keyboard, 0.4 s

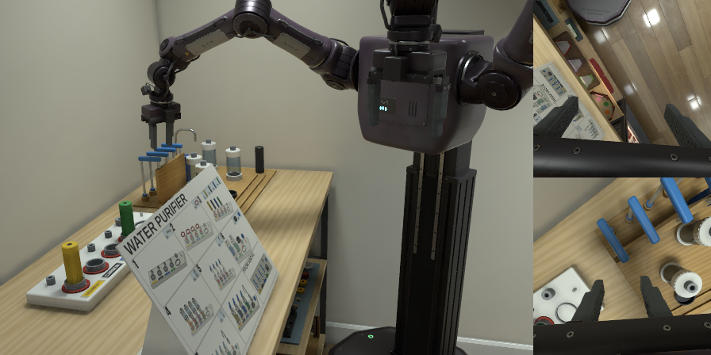R -327 374 1464, -10 99 9, 67 0 74, 46. L 227 185 823, 0 100 0, 68 0 -73, 110. Base. Camera 1363, -1 32 95, 100 2 0

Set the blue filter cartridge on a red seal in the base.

R> d11 r5 w78 k2 e16 l2
